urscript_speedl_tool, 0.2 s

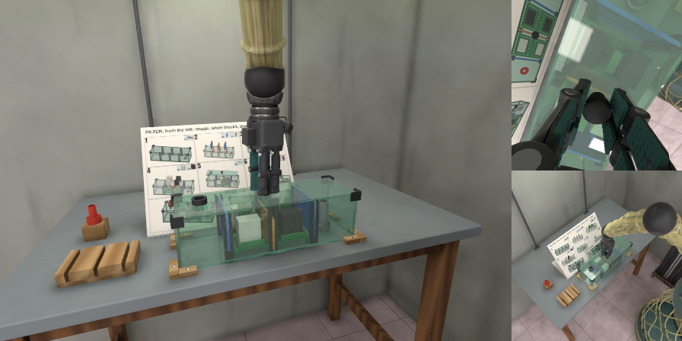R 14 197 592, -3 100 -2, 42 0 -91, 27. Base. Camera 341, -1 27 96, 100 3 0

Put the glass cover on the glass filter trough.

speedl(in_tool([0.001, 0.000, 0.005, 0.00, 0.00, 0.00]), a=5)
rq_move(255)
set_base([0.000, 0.000, 0.00])
